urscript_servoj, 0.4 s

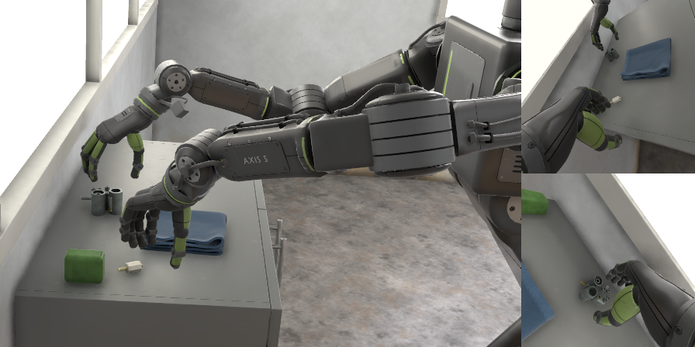R joints 55 15 -26 57 34 -65 -12, 692 -199 78, 7 -5 -100, 92 39 5, 68, tips 15 5 124, 21 88 126, 4 88 126, -13 89 122, -27 89 109. L joints 94 39 -114 83 108 -30 -19, 575 133 88, 3 -4 -100, -61 79 -5, 59, tips 15 -10 125, 21 -83 126, 4 -83 125, -13 -84 122, -27 -86 109. Torso joints 417. Camera 525 1118 594, -9 -93 -35, -99 6 9
servoj([0.9521, 0.2670, -0.4458, 1.0000, 0.5917, -1.1377, -0.2154]) # right
rq_move(75) # right
set_thumb([0.015, 0.005, 0.124]) # right
set_index([0.021, 0.088, 0.126]) # right
set_middle([0.004, 0.088, 0.126]) # right
set_ring([-0.013, 0.089, 0.122]) # right
set_little([-0.027, 0.089, 0.109]) # right
servoj([1.6323, 0.6767, -1.9873, 1.4504, 1.8852, -0.5215, -0.3250]) # left
rq_move(99) # left
set_thumb([0.015, -0.010, 0.125]) # left
set_index([0.021, -0.083, 0.126]) # left
set_middle([0.004, -0.083, 0.125]) # left
set_ring([-0.013, -0.084, 0.122]) # left
set_little([-0.027, -0.086, 0.109]) # left
set_torso([0.417])

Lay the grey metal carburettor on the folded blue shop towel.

servoj([0.9350, 0.2679, -0.4458, 1.0040, 0.5845, -1.1056, -0.2182]) # right
rq_move(98) # right
set_thumb([0.015, 0.012, 0.125]) # right
set_index([0.021, 0.084, 0.126]) # right
set_middle([0.004, 0.083, 0.126]) # right
set_ring([-0.013, 0.084, 0.122]) # right
set_little([-0.027, 0.086, 0.109]) # right
set_index([0.021, -0.084, 0.125]) # left
set_little([-0.027, -0.085, 0.109]) # left
